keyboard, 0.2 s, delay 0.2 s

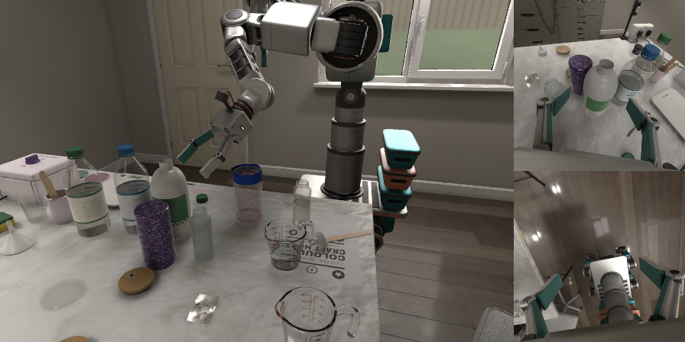R 7 111 1383, 0 100 0, 30 0 95, 144. L -168 289 727, -64 57 -51, -62 0 78, 112. Camera 473, -1 39 92, 100 2 0

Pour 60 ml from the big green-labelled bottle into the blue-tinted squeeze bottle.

L> a10 f12 s9 x5
